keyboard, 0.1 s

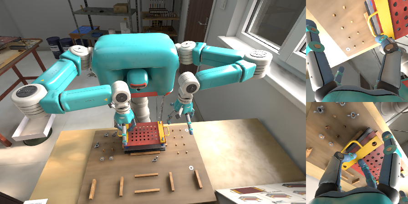R -123 548 408, -1 100 -6, 100 2 9, 10, tips 0 -11 121, 75 0 122, 0 12 121, -75 0 121. L 138 534 464, -1 100 0, -94 -1 -35, 109, tips 0 61 123, 97 0 108, 0 -62 124, -97 0 108. Base. Camera 671, 0 67 74, 100 -1 0

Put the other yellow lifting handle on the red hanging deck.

R> f3 s1 x10 L> d8 f1 w4 q1 x14 thumb 0 -1 0 middle 0 4 1
